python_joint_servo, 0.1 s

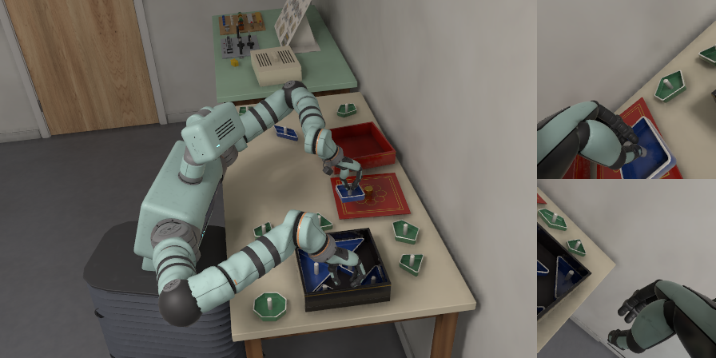R joints 123 96 -82 114 115 -80 60, 558 -283 987, -1 1 -100, 98 18 0, 21, tips 13 23 105, 18 56 105, 3 57 106. L joints 122 69 -82 118 112 -114 138, 554 166 930, -1 1 -100, -91 -42 0, 3, tips 14 -31 104, 18 -44 104, 3 -49 105. Torso joints 101. Base. Camera 596 -1202 1924, -17 80 -57, 98 16 -7
right.servo_j([2.143, 1.682, -1.429, 1.984, 2.006, -1.389, 1.053])
right.gripper.move(0.021)
right.move_thumb(0.013, 0.023, 0.105)
right.move_index(0.018, 0.056, 0.105)
right.move_middle(0.003, 0.057, 0.106)
left.servo_j([2.124, 1.196, -1.432, 2.066, 1.951, -1.995, 2.401])
left.gripper.move(0.003)
left.move_thumb(0.014, -0.031, 0.104)
left.move_index(0.018, -0.044, 0.104)
left.move_middle(0.003, -0.049, 0.105)
torso.move(0.101)
base.move(0.000, 0.000, 0.000)

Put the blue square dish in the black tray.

right.servo_j([2.143, 1.683, -1.429, 1.984, 2.006, -1.388, 1.052])
right.gripper.move(0.022)
right.move_thumb(0.013, 0.022, 0.105)
right.move_index(0.018, 0.057, 0.105)
left.servo_j([2.153, 1.071, -1.413, 2.081, 1.944, -1.970, 2.409])
left.gripper.move(0.000)
left.move_thumb(0.013, -0.036, 0.102)
left.move_index(0.018, -0.043, 0.104)
left.move_middle(0.004, -0.044, 0.103)
